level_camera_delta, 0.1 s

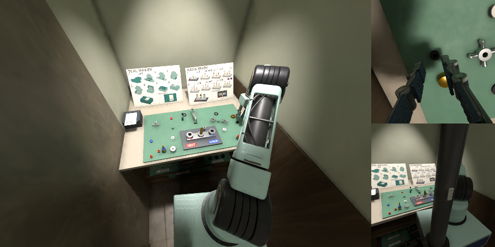R 394 636 625, 0 100 1, -98 0 -19, 31. Base. Camera 712, 0 75 66, 100 0 0

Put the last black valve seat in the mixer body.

R497518498
